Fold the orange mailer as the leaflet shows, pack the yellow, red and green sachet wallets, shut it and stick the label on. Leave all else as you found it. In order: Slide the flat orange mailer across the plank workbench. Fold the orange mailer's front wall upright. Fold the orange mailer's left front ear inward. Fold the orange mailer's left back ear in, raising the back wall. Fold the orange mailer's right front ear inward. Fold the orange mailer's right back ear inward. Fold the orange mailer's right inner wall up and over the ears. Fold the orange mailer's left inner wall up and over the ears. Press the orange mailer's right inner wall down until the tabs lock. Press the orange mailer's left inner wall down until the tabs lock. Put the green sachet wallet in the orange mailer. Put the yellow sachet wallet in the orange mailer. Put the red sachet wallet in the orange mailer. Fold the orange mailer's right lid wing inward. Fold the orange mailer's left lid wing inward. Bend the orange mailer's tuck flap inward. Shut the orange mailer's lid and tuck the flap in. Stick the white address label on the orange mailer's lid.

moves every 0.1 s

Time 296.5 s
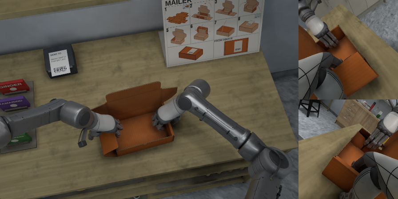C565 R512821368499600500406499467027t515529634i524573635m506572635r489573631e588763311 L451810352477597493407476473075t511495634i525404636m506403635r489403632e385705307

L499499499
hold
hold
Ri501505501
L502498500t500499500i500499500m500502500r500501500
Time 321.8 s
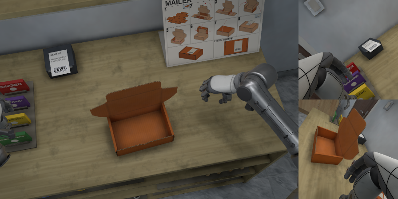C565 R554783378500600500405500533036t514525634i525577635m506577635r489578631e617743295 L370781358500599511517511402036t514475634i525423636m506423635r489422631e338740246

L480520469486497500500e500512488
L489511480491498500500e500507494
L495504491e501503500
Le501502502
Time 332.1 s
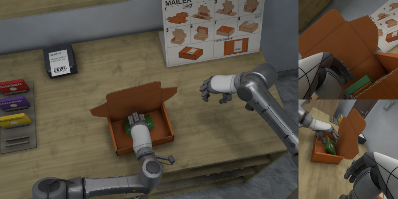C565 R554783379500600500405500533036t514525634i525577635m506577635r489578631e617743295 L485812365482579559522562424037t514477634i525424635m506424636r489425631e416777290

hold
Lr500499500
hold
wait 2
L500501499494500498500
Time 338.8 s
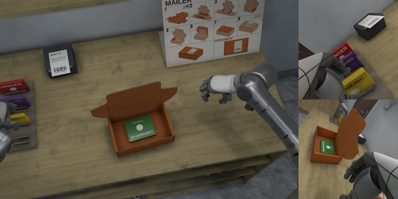C565 R554783379500600500405500533036t514525634i525577635m506577635r489578631e617743295 L362807368499600499519500402035t514475634i524423635m506423636r489423631e347753256

Lt500498500i501502500m500502500r500502500
Lt501495500i501505500m500505500r500505500
Lm500505500r500505500
Lt501495500i500505500m500506500r500505500
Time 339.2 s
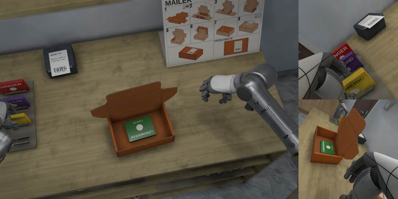C565 R554783379500600500405500533036t514525634i525577635m506577635r489578631e617743295 L362807368499600499519500402026t515470634i525428635m506428636r489428631e347753256

Lt501496500i500505500m500506500r500505500
Lt501496500i500505500m500506500r500505500
Lt501496500i500505500m500506500r500505500
Lt501496500i500505500m500506500r500505500
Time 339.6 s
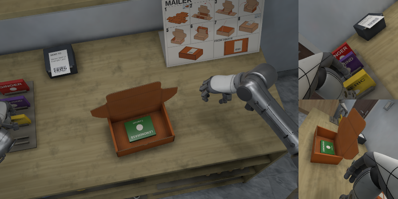C565 R554783379500600500405500533036t514525634i525577635m506577635r489578631e617743295 L362807368499600499519500402016t516466634i525433636m506435636r489433631e347753256

Lt501496500i500506500m500506500r500505500
Lt500501500i500506500m500501499r500505500
Li500506500r500505500
Lt501493498i499502499m500503499r500506500
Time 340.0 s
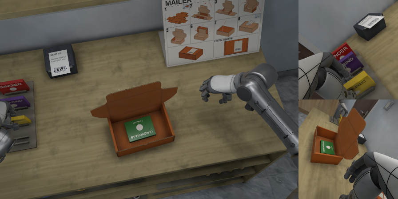C565 R554783379500600500405500533036t514525634i525577635m506577635r489578631e617743295 L362807368499600500519500402013t516467635i526439636m506438635r489439632e347753256

Lt502485496i499504498m500505499
Lt503478493i498506496m500506498r500503499
Lt502479494i498507497r500504498
Lt502480494r500505498
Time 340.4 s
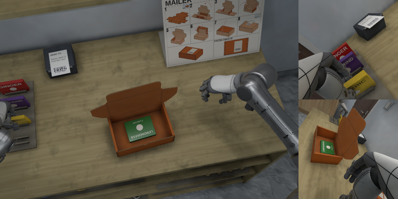C565 R554783379500600500405500533036t514525634i525577635m506577635r489578631e617743295 L362807368499600500519500402009t516464634i524439635m507439635r489439632e347753256

Lt502481494m500506497r500505498
Lt502482494i499508497
Lt502482494
L500497499t502482494
L500486499t502482494
L500473499t502482494
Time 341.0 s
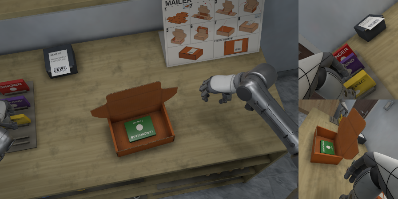C565 R554783379500600500405500533036t514525634i525577635m506577635r489578631e617743295 L362804368499600500519500402009t516464634i524439635m507439635r489440632e346752256

L500459499t502482494
L501452498t502482494
L505448497500499500500t501482494
L512452493t501482494
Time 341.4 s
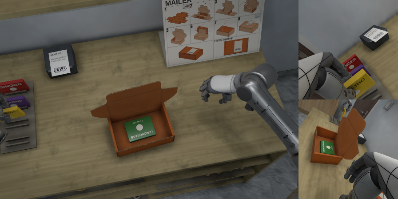C565 R554783379500600500405500533036t514525634i525577635m506577635r489578631e617743295 L363785368499600500520500402009t516464634i524438635m507439635r489440632e343744257

L526468486500499500500t501482494
L539486478500498500500t501482494e500500500
L547498474500498500500t501482494e502507500
L549501474501498500500t501482494e505511503
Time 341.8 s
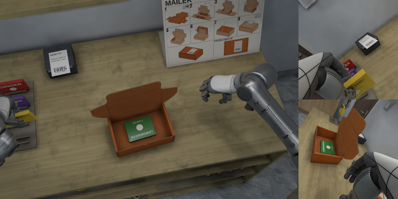C565 R554783378500600500405500533036t514525634i525577635m506577635r489578631e617743295 L380779359499600501523501403009t516464634i524438635m507439635r489441632e342742256

L549502474501498500500t501482494i499508497
L549502474500498500500t501482494
L550502474500498499500t501482494
L550501475500498500500t501482494
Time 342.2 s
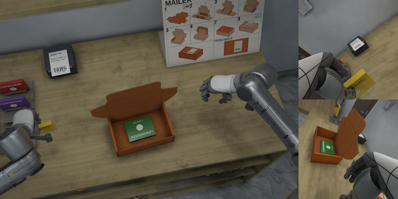C565 R554783379500600500405500533036t514525634i525577635m506577635r489578631e617743295 L400780349499600503526503403009t516464634i524438635m507439635r489441632e346749259

L550501476501498500500t501482494
L551501479503499501500t501482494
L553502483505499502500t501482494e528520525
L555501488507499502500t501482494e534520529
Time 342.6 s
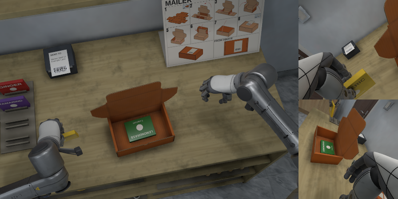C565 R554783379500600500405500533036t514525634i525577635m506577635r489578631e617743295 L418780342497600508528508404009t516464634i524438635m507439635r489441632e355757267

L555501493510500502500t501482494e538521529
L555501496512500503500t501482494e541520530
L555501498513500504500t501482494e545517530
L554501500513500504500t501483494e547514528
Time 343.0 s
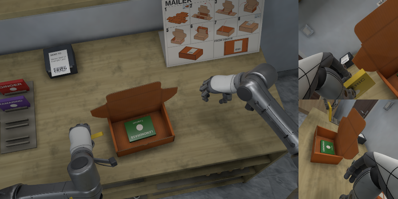C565 R554783379500600500405500533036t514525634i525577635m506577635r489578631e617743295 L442780341492597524528525407009t516464634i524438635m507439635r489441632e372765280

L552504505512501503500t501483494i500507497e546511524
L549508511510501503500t501483494r500505498e544508522
L548510514509500503500t501483495i499507498e544506520
L547510515510500502500t501483494m499507497e544504518
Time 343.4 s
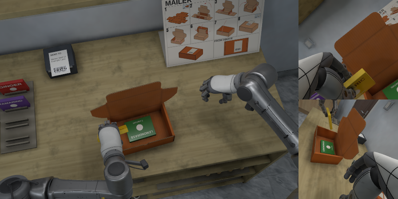C565 R554783379500600500405500533036t514525634i525577635m506577635r489578631e617743295 L466784347486590540526543413009t516464634i525438635m507439635r489441632e392769289

L547509514510501502500t501483494e543502515
L546510514510501502500t500483494e543501512
L542515516509501502500t500483494m500506497e540501509
L534520517508501502500t500483494i499508497e533503505
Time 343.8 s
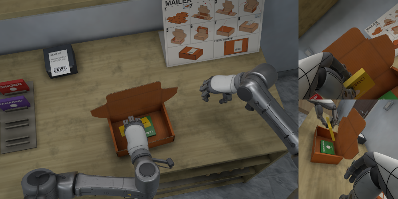C565 R554783379500600500405500533036t514525634i525577635m506577635r489578631e617743295 L484789354483583552523555420009t516464634i525438636m506439635r489441632e410770295

L518527518507500501500t500483495e519505500
L503531518505500500500t500483495e507506497
L495532515503501500500t500483495e500506495
L493529512502501500500t500483495i499507498e499506495
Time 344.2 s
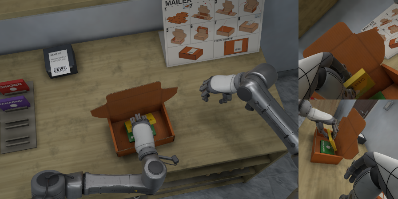C565 R554783379500600500405500533036t514525634i525577635m506577635r489578631e617743295 L487802362482579558522561424009t516464634i525438635m507439635r489441632e416772294

L494524508t500483495e500506495
L496518504t500483494e501505496
L498509501t500483494e501502498
Lt500483494
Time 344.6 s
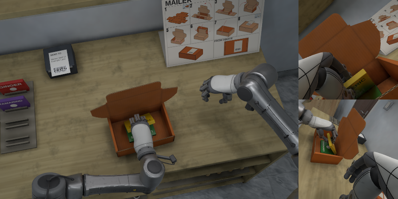C565 R554783379500600500405500533036t514525634i525577635m506577635r489578631e617743295 L486808364482579559522561424009t516464634i525438636m507439635r489441632e416774293

L498500499t500483494
Lt500483495
Lt500483495
Lt500489497i500504499m500504499r500503499
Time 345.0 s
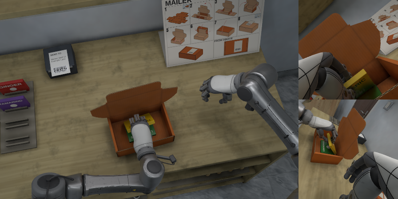C565 R554783379500600500405500533036t514525634i525577635m506577635r489578631e617743295 L486808364482579559522561424009t516465634i525438636m507440635r489441632e416774293

L499500499t500497499i500501500m500501500r500501500
Lt500500499i500499500m500499500r500499500
Lt500500499
Lt500500499i500499500m500499500r500499500
Li500498500m500499500r500499500
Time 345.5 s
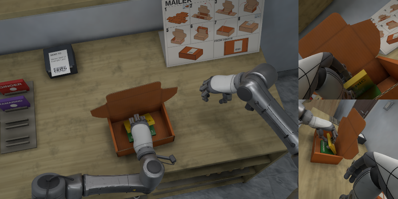C565 R554783379500600500405500533036t514525634i525577635m506577635r489578631e617743295 L486808364482579558522561424013t516467634i525437636m507438635r489440632e416774292

Lt500503500i500496500m500496500r500496500
Lt499506501i500492500m500491500r500491499
Lt498509500i500489500m500488500r500486500
Lt499508500i500490500m500490500r500487500
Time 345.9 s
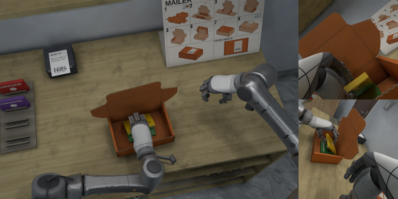C565 R554783379500600500405500533036t514525634i525577635m506577635r489578631e617743295 L486808364482579558522561424027t515473634i525429636m507430635r489431631e415774292

Lt499504500i500494500m500494500
hold
hold
hold
L499500499498500500500
